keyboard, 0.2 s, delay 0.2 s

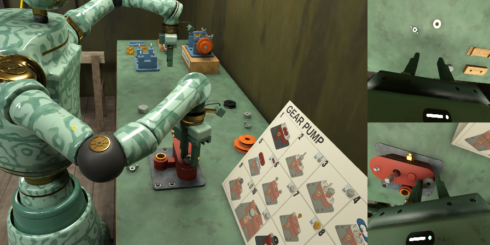R 37 528 717, 0 100 0, 62 0 -78, 33. L -41 445 1273, -1 100 0, 9 0 -100, 46. Base. Camera 607, 2 50 87, 100 -4 0

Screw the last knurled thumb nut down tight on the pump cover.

R> r15 q3 x1
